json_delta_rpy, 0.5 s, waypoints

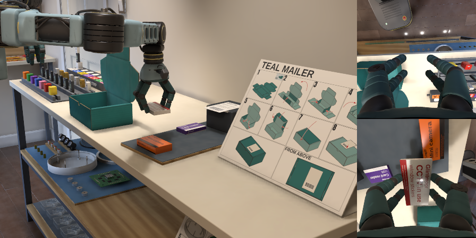R 461 -348 932, 1 -1 -100, -95 31 -1, 50, tips 18 -33 131, 19 33 131, -19 34 131, -19 -32 131. L 363 215 1025, 0 0 -100, 26 97 0, 39, tips 18 28 131, 19 -28 131, -19 -27 131, -19 28 131. Base. Camera -415 -1352 1275, 67 69 -28, 72 -70 -1

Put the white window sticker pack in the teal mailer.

{"right": {"position": {"x": -34.0, "y": 150.0, "z": 0.3}, "rotation": {"roll": 0.2, "pitch": 0.5, "yaw": 2.3}, "grip": 0.31, "thumb": {"thumb_x": 0.0, "thumb_y": 8.8, "thumb_z": -1.5}, "index": {"index_x": 0.0, "index_y": -15.7, "index_z": -2.9}, "middle": {"middle_x": 0.0, "middle_y": -14.6, "middle_z": -2.9}, "ring": {"ring_x": 0.0, "ring_y": 14.8, "ring_z": -2.8}}, "left": {"position": {"x": 0.1, "y": 0.2, "z": 0.0}, "rotation": {"roll": -0.1, "pitch": 0.0, "yaw": 0.0}, "thumb": {"thumb_x": 0.0, "thumb_y": -0.5, "thumb_z": 0.1}, "index": {"index_x": 0.0, "index_y": 0.3, "index_z": 0.5}, "middle": {"middle_x": 0.0, "middle_y": 0.3, "middle_z": 0.2}, "ring": {"ring_x": 0.0, "ring_y": -0.2, "ring_z": 0.5}}, "base": {"forward": -0.1, "left": 0.0, "turn_left": 0.0}}
